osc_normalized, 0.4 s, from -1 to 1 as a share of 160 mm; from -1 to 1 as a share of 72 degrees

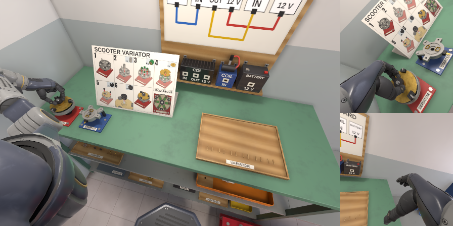R 338 -408 1131, 46 15 -87, 81 -46 36, 96, tips 15 -12 123, 21 106 124, 4 106 125, -13 107 122, -28 104 102. L 406 681 904, 0 0 -100, -94 34 0, 21, tips 24 -28 124, 24 -65 125, 5 -64 125, -11 -43 56, -22 -42 50. Base. Head 18 52. Camera 104 24 1423, 59 19 -78, 31 -95 0

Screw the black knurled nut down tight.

[0.003, 0.004, 0.000, 0.000, 0.000, 0.000, -1.00, 0.000, 0.000, 0.000, 0.000, 0.000, 0.000, 0.000, 0.000, 0.000, 0.000, 0.000, 0.000, 0.000, 0.000, 0.000, 0.002, 0.003, -0.004, 0.000, 0.001, -0.036, 1.00, 0.000, 0.009, 0.009, 0.000, 0.000, 0.000, 0.000, 0.000, 0.000, 0.000, 0.000, 0.000, 0.000, 0.000, 0.000, 0.001, 0.000, -0.001, 0.000, 0.000]
